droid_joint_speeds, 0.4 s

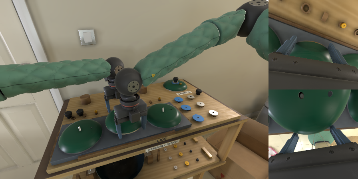R joints 117 17 -106 122 -71 70 90, 528 111 84, -2 0 -100, 14 -99 0, 91. L joints 109 43 -104 115 101 -83 -102, 695 134 86, 2 0 -100, 14 -99 1, 90. Torso joints 472. Base. Camera 182 187 455, 85 -23 -47, -28 -96 -4

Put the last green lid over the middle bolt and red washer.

[0.00, 0.00, 0.00, 0.00, 0.00, 0.00, 0.00, 0.18, 0.00, 0.00, 0.00, 0.00, -0.01, 0.00, 0.00, 0.18, 0.000, 0.000, 0.000, 0.002]
